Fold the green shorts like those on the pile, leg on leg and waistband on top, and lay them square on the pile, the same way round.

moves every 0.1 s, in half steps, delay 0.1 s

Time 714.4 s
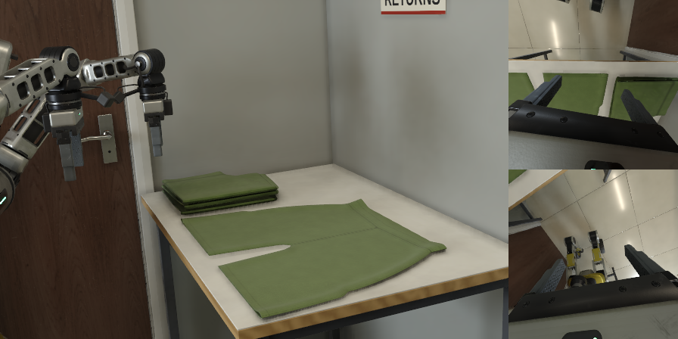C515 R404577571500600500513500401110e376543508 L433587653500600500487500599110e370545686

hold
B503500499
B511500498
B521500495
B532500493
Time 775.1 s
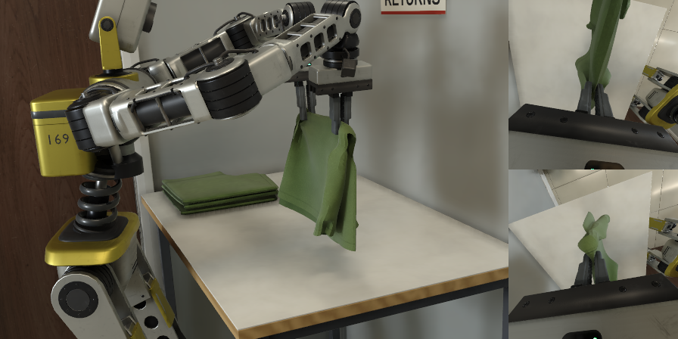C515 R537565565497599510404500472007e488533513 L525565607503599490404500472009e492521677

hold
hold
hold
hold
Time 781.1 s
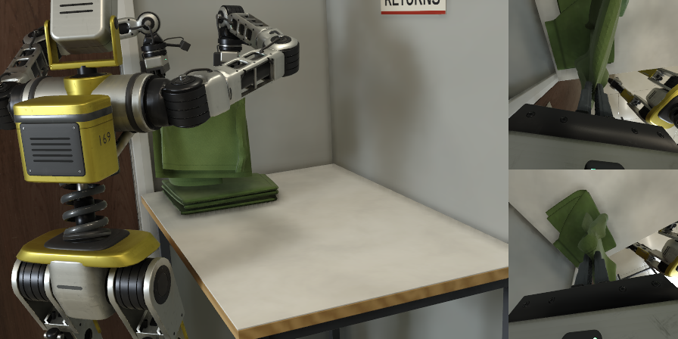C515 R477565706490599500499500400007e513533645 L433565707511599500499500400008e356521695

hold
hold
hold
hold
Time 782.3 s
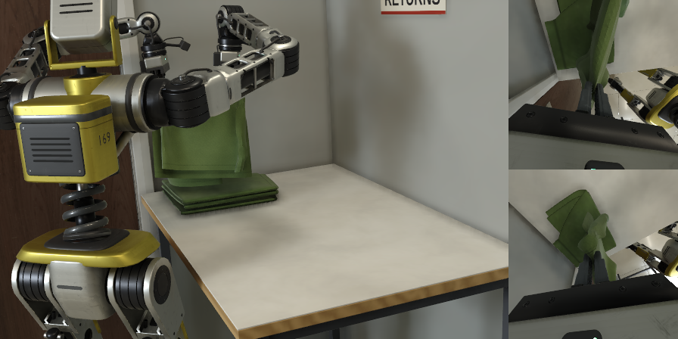C515 R477565706490599500500500400007e513533645 L433565707511599500499500400008e356521695

hold
hold
hold
hold
hold
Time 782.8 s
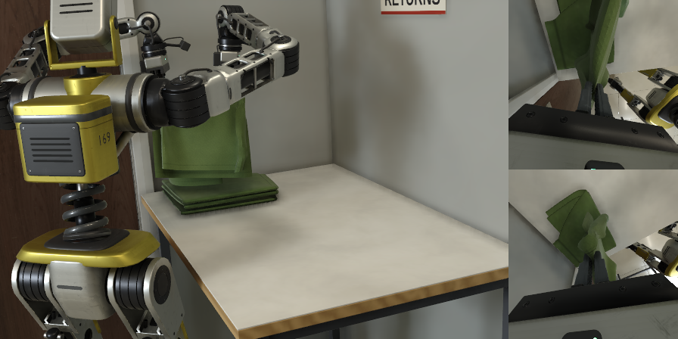C515 R477565706490599500500500400007e513533645 L433565707511599500499500400008e356521695

hold
hold
hold
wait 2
R502500507503498500500 L502498501503498500500
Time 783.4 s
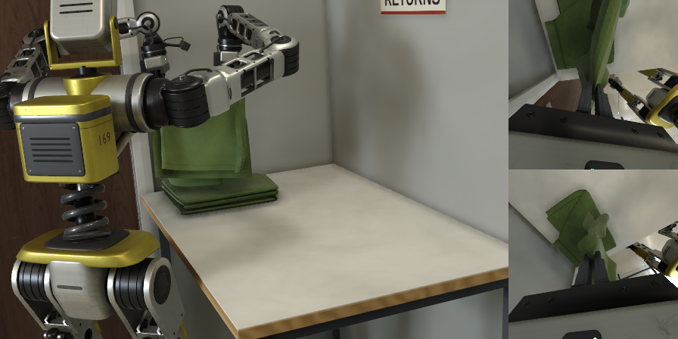C515 R477565706490599500500500400007e513533645 L433565707511599500499500400008e356521695

R504500514506494500500 L505498504504494501500
R507500519507492501500 L506496505507492501500
R509500523507492501500 L509496508509490502500
R509500529510490501500 L511496509511490502500
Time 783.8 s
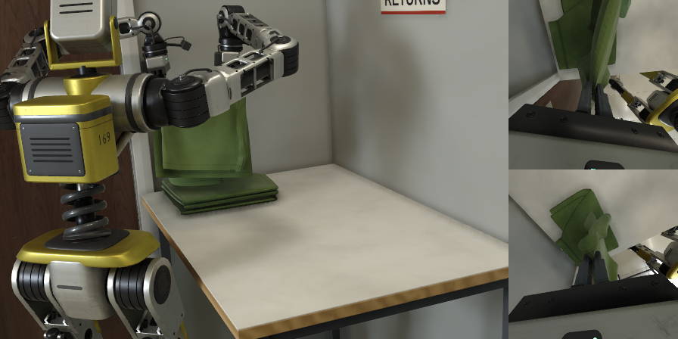C515 R478565709489599503503503400007e512533645 L433564707510599503503503400008e357520695

R511502533513488500500 L512496510513488503500
R511502536514486499500 L514496512513486503500
R511502539516486500500 L514496515514484502500
R511504539516484500500 L514496517514484502500
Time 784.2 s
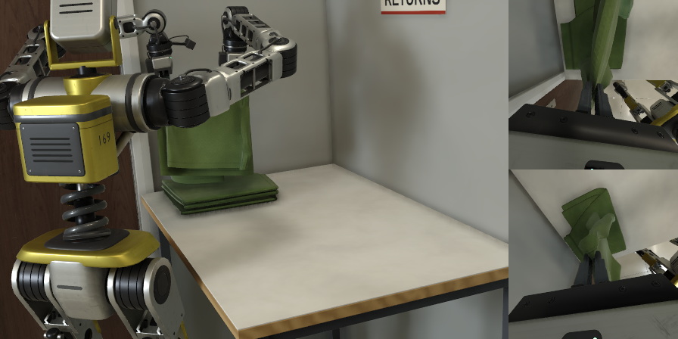C515 R480565716488599510511512401007e511534647 L436564710507599513511512401008e361518694

R513506540516484500500 L514494517516484503500
R510506543517484502500 L516494519517482504500
R510506543517484502500 L517494520519482503500
R510506543518482500500 L516496522519482503500
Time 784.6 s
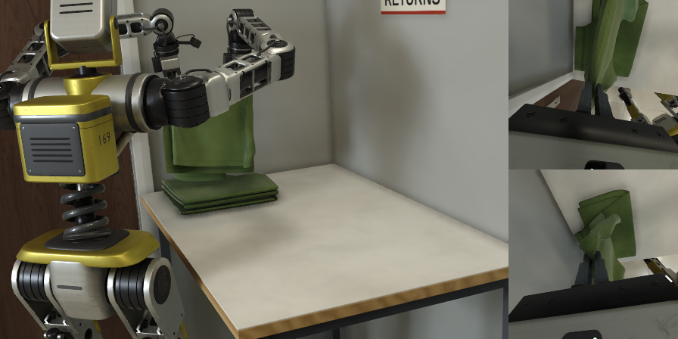C515 R482567726485596522524525406007e510536649 L440563714502596526524525406008e368514691

R509506545520484501500 L516498524519484503500
R509508545520492501500 L516498524519490503500
R507510543519498503500 L516496527517498502500
R507510541517500502500 L514496530517502502500
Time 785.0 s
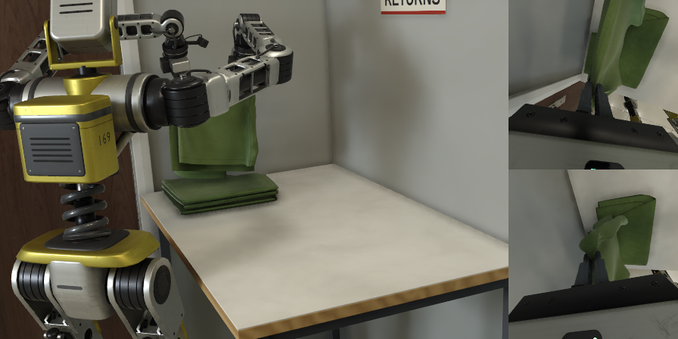C515 R484568735481593531532536412006e509538650 L443563719497593538532536412008e373514689

R507510541517502502500 L510496535519502503500
R507512541519502503500 L508496536519502503500
R507512538519502503500 L507496538516502503500
R507514535517502502500 L507498538516502503500
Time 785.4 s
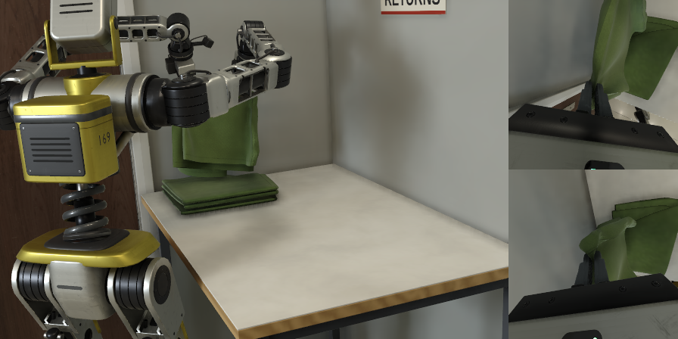C515 R485571743479588543530548417006e508541651 L445562726496587549530548417008e376514688

R505512534514502502500 L507496538516500503500
R504514530514502502500 L504496535514500502500
R503512527513502500500 L502496534514502502500
R504512522511502502500 L502496531511502502500
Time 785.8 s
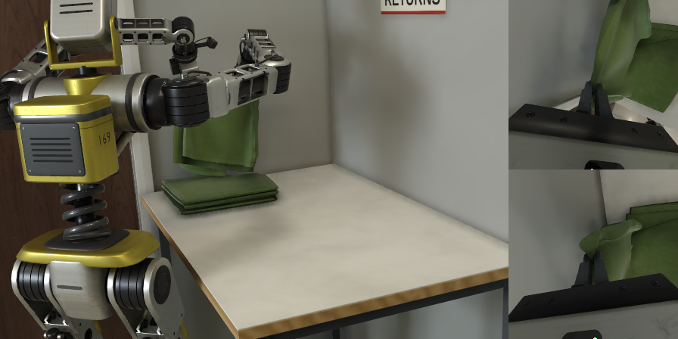C515 R486574751478582553528557423006e507544652 L447562734495581558528557423008e379515688

R503510521510502501500 L502496528510502501500
R504508517508502499500 L502498523509502502500
R501506514507500501500 L500498518507500501500
R501504508504500501500
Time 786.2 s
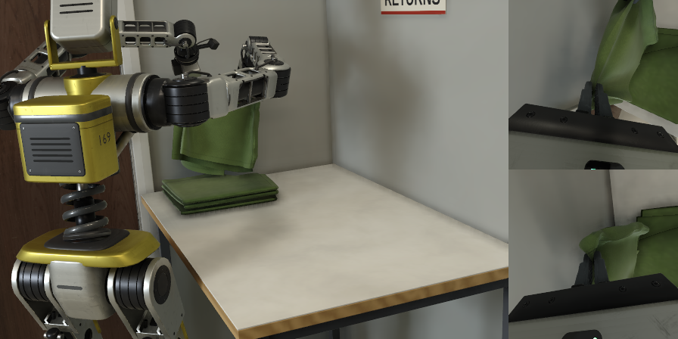C515 R487576755478578559527563427006e506547653 L448561741495577564526563427007e380516688

hold
R501500498 L498498499502500501500
hold
hold
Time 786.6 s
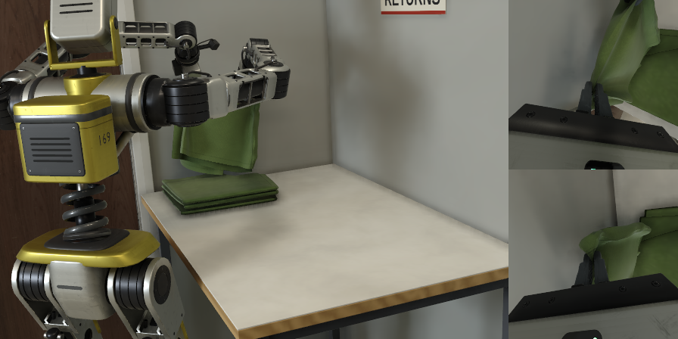C515 R486576756477577560526564428006e506548653 L448561742495576565526564428007e381516688

hold
hold
hold
hold
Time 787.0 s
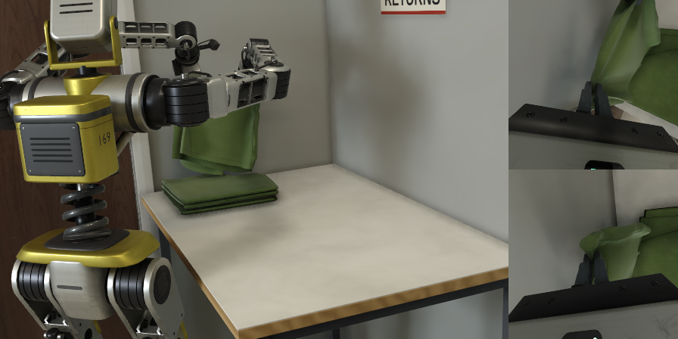C515 R487576756477577560526564428006e506548653 L448561742494576565526564428007e381516688

hold
hold
hold
hold
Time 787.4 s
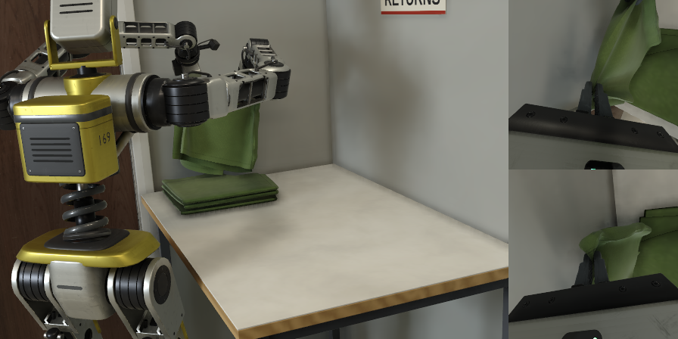C515 R487576756477577560526564428006e506548653 L448561742494576565526564428007e381516688

hold
hold
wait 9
R499500504 L497498503503500500500
R499500507503500500500 L498498506504500501500
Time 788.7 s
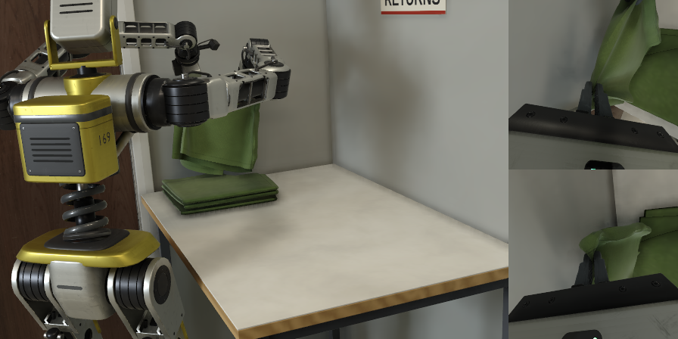C515 R487576756477577560526564428006e506548653 L448561742494576565526564428007e381516688

R498500514507500501500 L498498511506500502500
R498500517509500502500 L497498516506500502500
R497500519509500502500 L496498520509500502500
R497500521509502502500 L494498522510500504500
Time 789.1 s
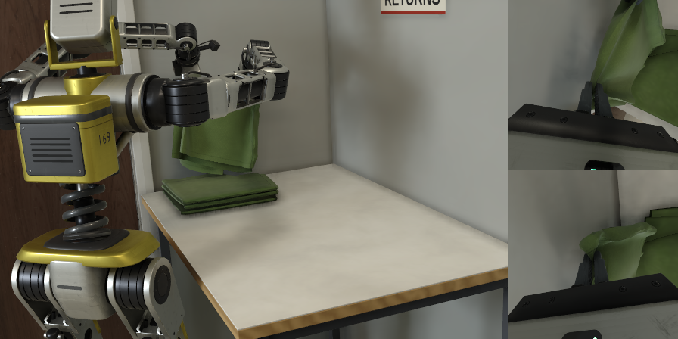C515 R486576759476574563526567430006e505548653 L447561744494574567525567430007e381516688

R496502523509502502500 L494500522510500504500
R496502523509500502500 L494498522510500504500
R496500520509500502500 L496498520510498504500
R498500517509500502490 L496498517510498504500
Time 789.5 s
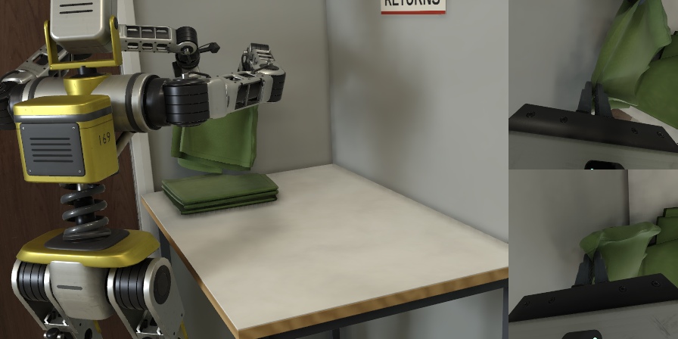C515 R485577763475570567524572434006e502550655 L446562749492569572524572434007e382517688

R498500514507500501500 L497498513
R499500510506500500500 L498498509504500501500
L498498506
R502500501
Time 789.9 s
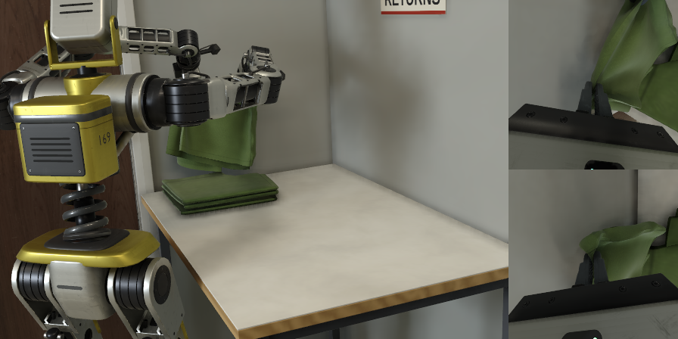C515 R485577766474566570523575438005e501551656 L446561752491565575523575438007e383518688

hold
hold
L498498499
hold
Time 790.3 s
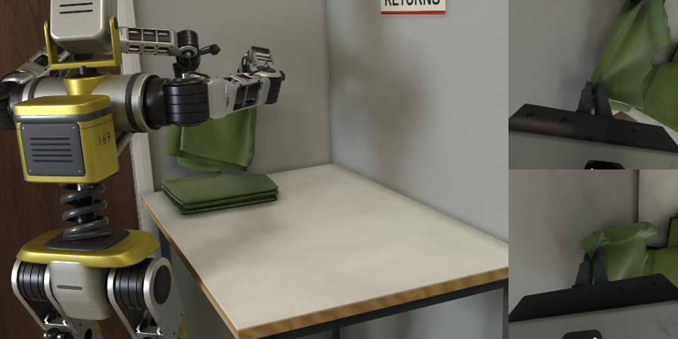C515 R485577767474566571523575438005e501551656 L446562752491565575523575438007e383518688

hold
hold
hold
hold
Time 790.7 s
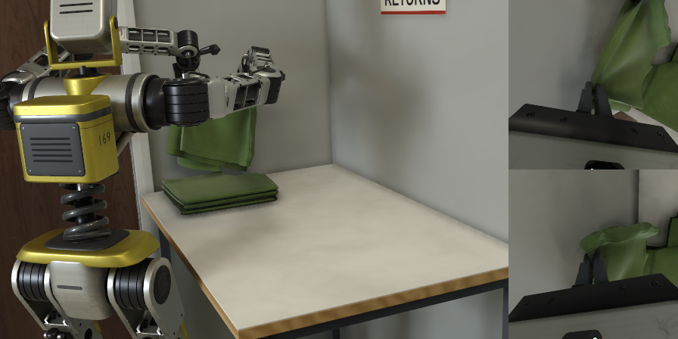C515 R485577767474566571523575438005e501551656 L446562752491565575523575438007e383518688

hold
hold
hold
hold
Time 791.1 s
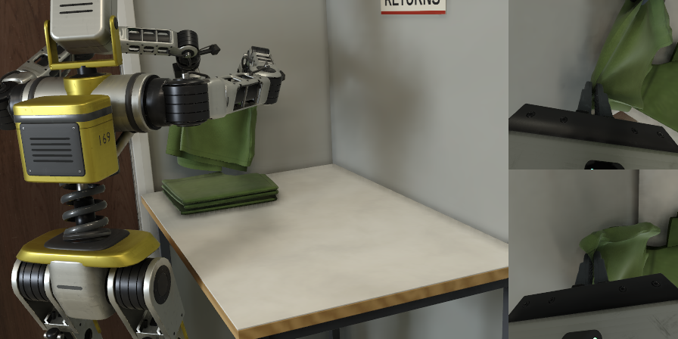C515 R485577767474566571523575438005e501551656 L446562752491565575523575438007e383518688

hold
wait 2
R500506500 L498506499
R501512498 L498514496
R501518498 L498520496
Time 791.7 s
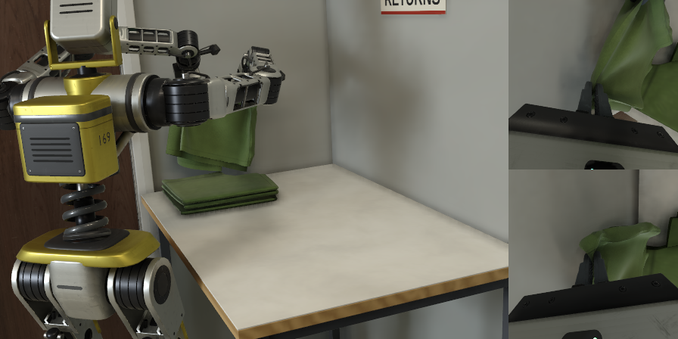C515 R484577767474566571523575438005e501551656 L446562752491565575523575438007e383518688

R501520496 L497522495
R500518494 L495524493
R498516493 L494524492
R494516492500500500500 L489524488
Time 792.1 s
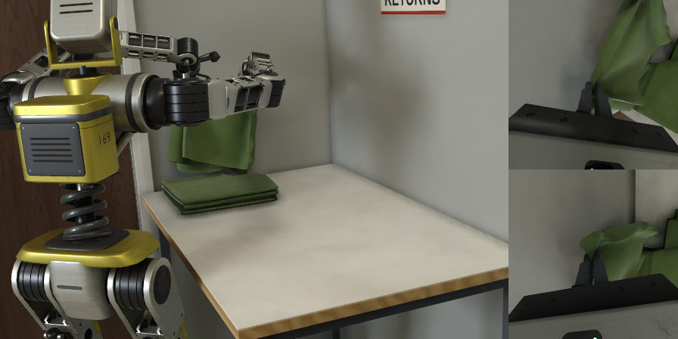C515 R484581765474566571523575438005e503554655 L445568751491565575523575438007e382520690

R491514489499498502500 L485528487
R485510487497496503500 L479530485499498502500
R480508483497496503500 L474530481497496503500
R479506482497496503500 L474530478497496503500e487496502
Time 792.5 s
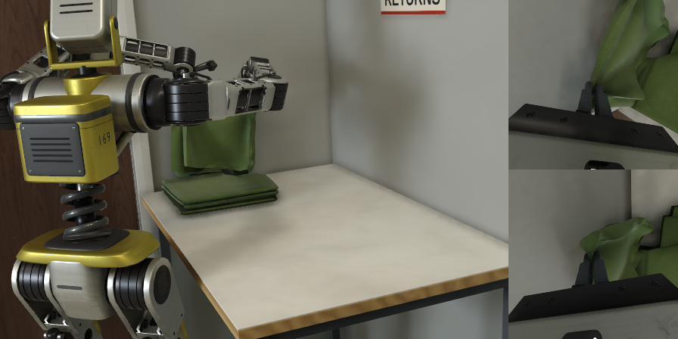C515 R482584763472567569523575438005e505556653 L441574748490565575523575438007e378521691

R480506480497496503500 L476528479497496503500e490496502
R482504481497496503500 L477526480497496503500
R484504481 L481524479497496503500
R486502480499498502500 L483524477497498503500
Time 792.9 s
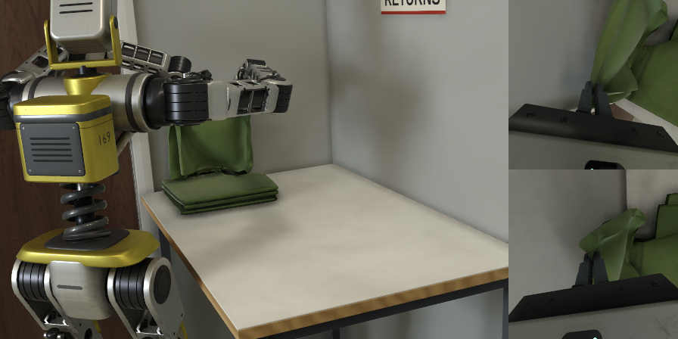C515 R478586759469567567523574437005e508557651 L437580744487567573523574437007e376520692

R487502475499496502500 L484522476497498503500
R491502474497496503500 L490518475
R495504475 L497516473499498502500
R502506473 L499516470
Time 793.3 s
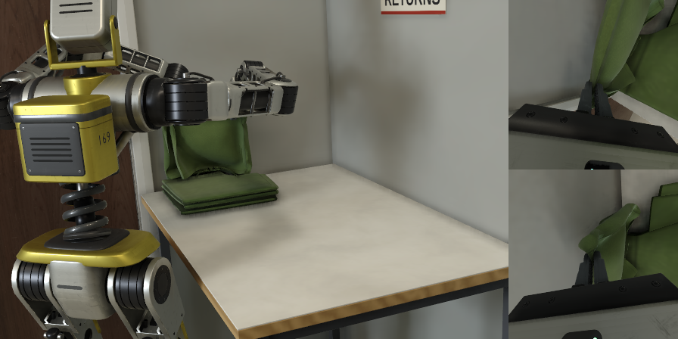C515 R475586754467568565524573436005e510557648 L434584739485568572523573436007e375521692

R505508470499498502500 L502514467
R505508470 L505512470
R505506473 L505512473
R507508477 L505510476
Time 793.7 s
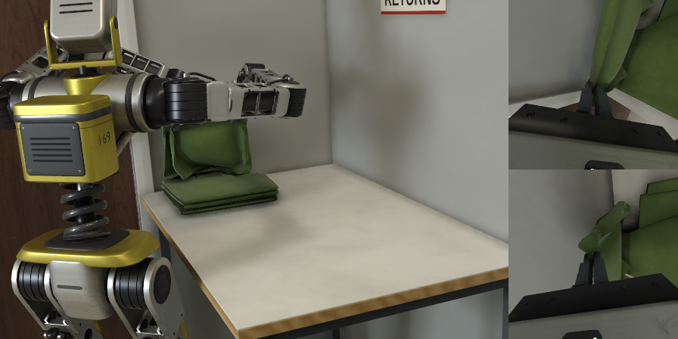C515 R476588748465568565523573436005e515558644 L435588733485568572523573436007e377521692

R506508481 L506508481
L504504490
R503500497
hold
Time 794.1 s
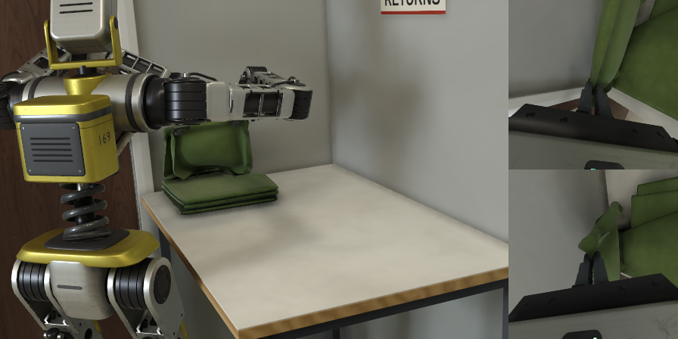C515 R477589744465568564523573436005e518559640 L436589729485568572523573436007e379522691

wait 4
L498500499
R501502496 L500502494
R502506491 L504506490
R507514482503500500500 L506512481502498501500
